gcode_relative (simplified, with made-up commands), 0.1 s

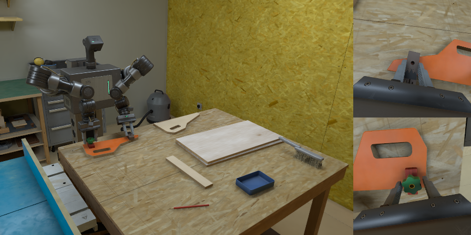R 443 -202 53, 0 0 -100, -3 -100 0, 54. L 472 37 42, 64 -13 -76, -20 -98 0, 30. Base. Camera 1880 -760 808, -71 59 -38, 63 78 4

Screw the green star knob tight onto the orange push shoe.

T1 G91 G1 X0.0 Y0.0 Z0.0 A0.0 B0.0 C11.8 S54.1
T2 G91 G1 X0.0 Y0.0 Z0.5 A0.0 B0.0 C0.0 S0.0
